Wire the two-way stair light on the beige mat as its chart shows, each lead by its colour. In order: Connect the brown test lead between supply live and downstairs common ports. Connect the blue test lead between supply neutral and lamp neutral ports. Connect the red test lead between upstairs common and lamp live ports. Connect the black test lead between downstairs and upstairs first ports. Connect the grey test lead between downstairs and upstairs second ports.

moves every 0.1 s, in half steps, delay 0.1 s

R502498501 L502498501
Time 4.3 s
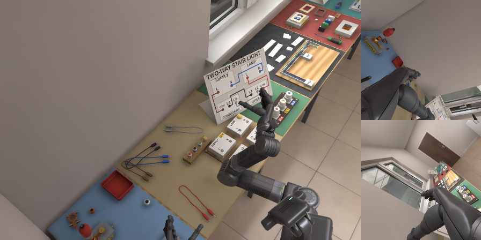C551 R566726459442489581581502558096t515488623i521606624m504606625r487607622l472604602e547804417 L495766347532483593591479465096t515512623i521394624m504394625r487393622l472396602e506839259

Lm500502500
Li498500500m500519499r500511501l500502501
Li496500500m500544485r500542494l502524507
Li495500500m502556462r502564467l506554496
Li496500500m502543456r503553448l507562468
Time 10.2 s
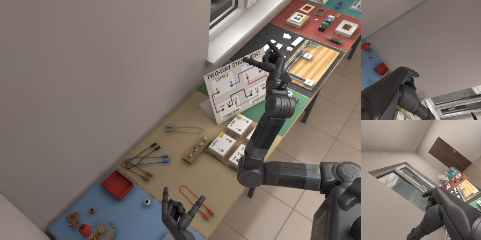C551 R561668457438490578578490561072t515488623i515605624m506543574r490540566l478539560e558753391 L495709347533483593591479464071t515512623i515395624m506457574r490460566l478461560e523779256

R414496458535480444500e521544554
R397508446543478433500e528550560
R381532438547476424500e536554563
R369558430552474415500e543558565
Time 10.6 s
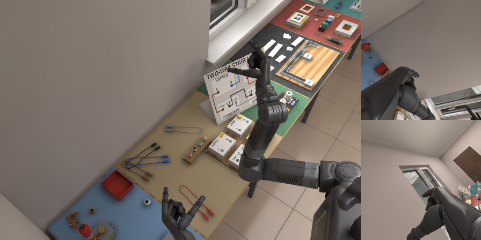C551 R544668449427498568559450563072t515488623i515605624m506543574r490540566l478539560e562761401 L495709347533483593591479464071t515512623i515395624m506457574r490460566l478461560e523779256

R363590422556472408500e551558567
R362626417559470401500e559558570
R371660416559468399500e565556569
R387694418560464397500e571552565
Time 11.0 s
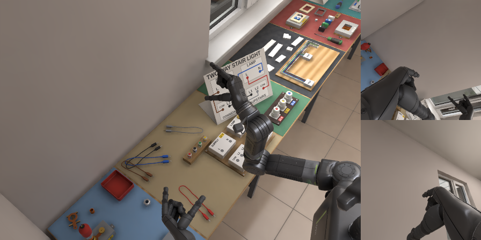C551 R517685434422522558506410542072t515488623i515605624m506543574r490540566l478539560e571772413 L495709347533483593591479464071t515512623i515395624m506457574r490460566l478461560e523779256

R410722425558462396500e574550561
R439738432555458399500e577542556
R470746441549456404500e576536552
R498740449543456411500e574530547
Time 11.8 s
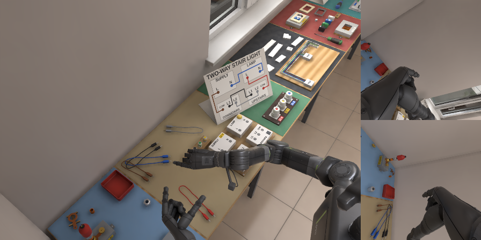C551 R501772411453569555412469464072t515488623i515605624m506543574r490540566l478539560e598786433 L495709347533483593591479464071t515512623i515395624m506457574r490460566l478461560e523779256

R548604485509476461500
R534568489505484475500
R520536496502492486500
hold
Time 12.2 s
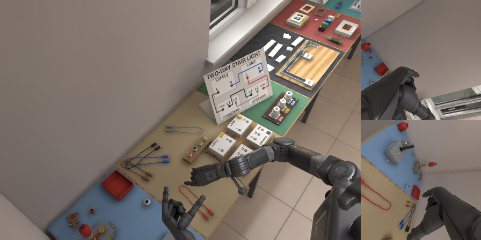C551 R510795407464576554415498447072t515488623i515605624m506543574r490540566l478539560e606788436 L495709347533483593591479464071t515512623i515395624m506457574r490460566l478461560e523779256

hold
R502496499500500500500
hold
hold
B503499494
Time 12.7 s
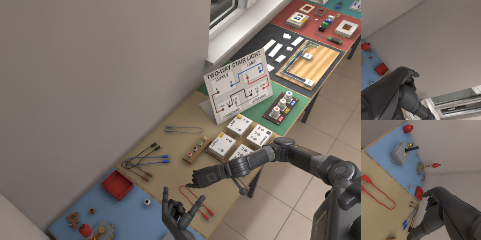C551 R511797407465577554416500446072t515488623i515605624m506543574r490540566l478539560e606788436 L495709347533483593591479464071t515512623i515395624m506457574r490460566l478461560e523779256

B509496483
B515492469
B522489457
R498502508 B528486446
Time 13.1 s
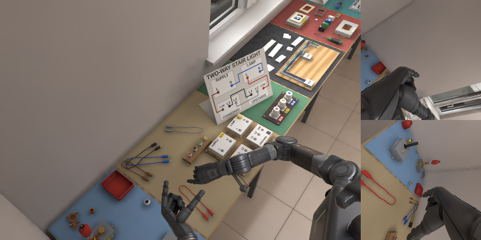C551 R513797414468576556413500450072t515488623i515605624m506543574r490540566l478539560e609788439 L495709354537483591589479460071t515512623i515395624m506457574r490460566l478461560e518779263

B532483437
B534481430
B537480425
B538479423
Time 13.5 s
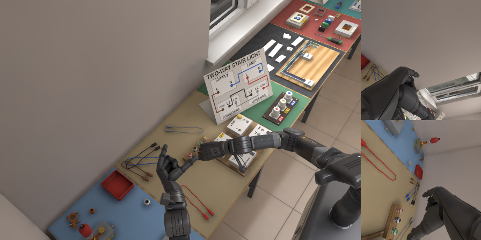C551 R522797444478577561406500466072t515488623i515605624m506543574r490540566l478539560e621788451 L493709389552483583581479445071t515512623i515395624m506457574r490460566l478461560e500779294

B539479422
B537480424
B535481430
B531483437
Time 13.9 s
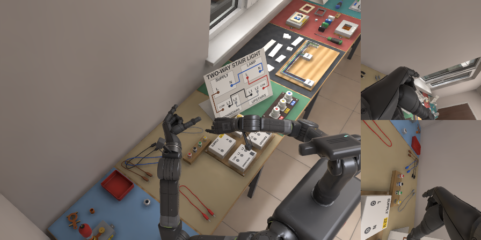C551 R541797478493577564401500489072t515488623i515605624m506543574r490540566l478539560e639788462 L500709431570483569566479428071t515512623i515395624m506457574r490460566l478461560e485779336

B527485445
B522489456
B516492469
B509496481
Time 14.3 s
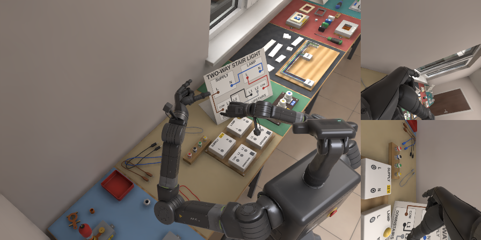C551 R560797499503577564400500505072t515488623i515605624m506543574r490540566l478539560e654788467 L512709460581483557553479418071t515512623i515395624m506457574r490460566l478461560e482779369

hold
hold
hold
hold
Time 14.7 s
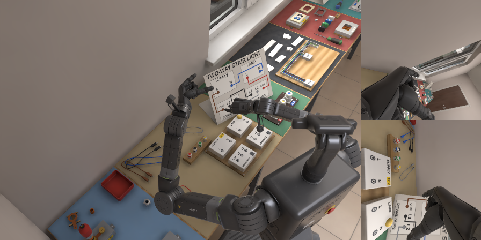C551 R564797502505577564400500508072t515488623i515605624m506543574r490540566l478539560e657788468 L515709464582483554551479416071t515512623i515395624m506457574r490460566l478461560e481779375

hold
hold
hold
hold
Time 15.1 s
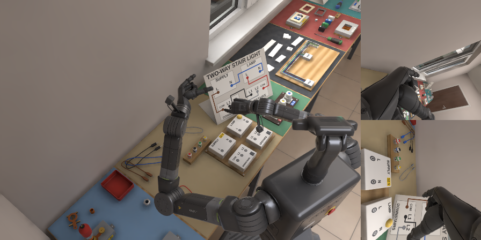C551 R564797503505577564400500508072t515488623i515605624m506543574r490540566l478539560e657788468 L515709465582483554551479416071t515512623i515395624m506457574r490460566l478461560e481779375

hold
hold
hold
L488518490496496501500t500496501i500509501
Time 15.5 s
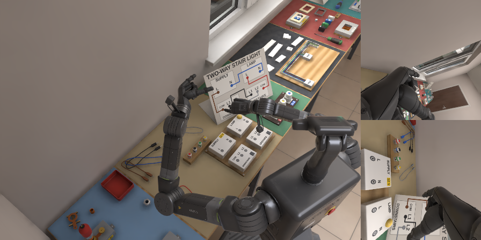C551 R564797502505577564400500508072t515488623i515605624m506543574r490540566l478539560e657788468 L515709464582483554551479416071t515512623i515395624m506457574r490460566l478461560e481779375

L472542481487490500500t500490501i500515501
L451570469478480504500t500489501i500516501
L439584459470472504500t500487500i500513500
L436592456463468506500t500488500i500514500
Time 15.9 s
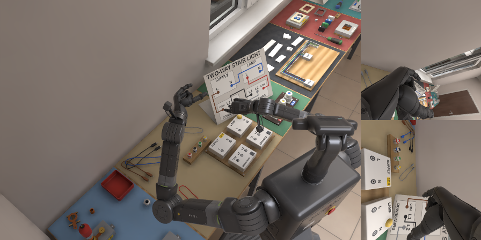C551 R564797503505577564400500508072t515488623i515605624m506543574r490540566l478539560e657788468 L508719461577490563558472424053t515502624i515410625m506457574r490460566l478461560e480781368

L437590458459464505500t500487500i500513500
L440586463457462506500t500487500i500513500
L443584466455462505500t500488500i500512500
L449582468454462507500t500490500i500511500
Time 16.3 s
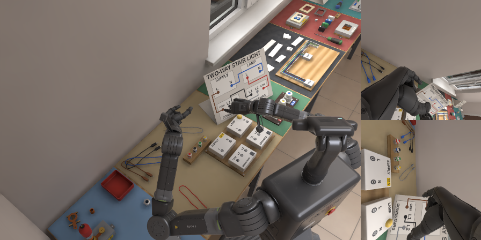C551 R564797502505577564400500508072t515488623i515605624m506543574r490540566l478539560e657788468 L495738454560512579575456450030t515487624i516426625m506457574r490460566l478461560e476780353

L451580469452460507500t500491500i500504500
L452578471452458507500t500491500i500504500
L454578474453458505500t500497500i499500500
L457580477452460507500t500491498i501513497m500500499r500500499l501500499
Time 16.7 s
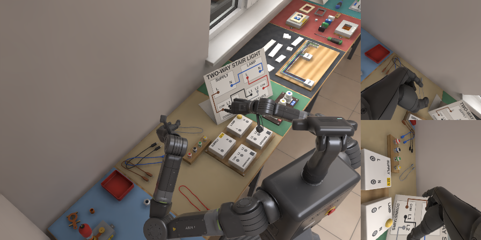C551 R564797502505576564400500508072t515488623i515605624m506543574r490540566l478539560e657788468 L484755448536540584585449487016t515476624i516433625m506457574r490460566l478461560e473775348

L459580477452460507500t500499500i500502500m500500501r500500501l501500500
L460582480452460507500t500496500m500500501
L462586480452458507500t500496499i500502499m500500501r500500501e500488535
L463588483455460505500t502480494i503519493m500500497r500500497l500500498e499484533
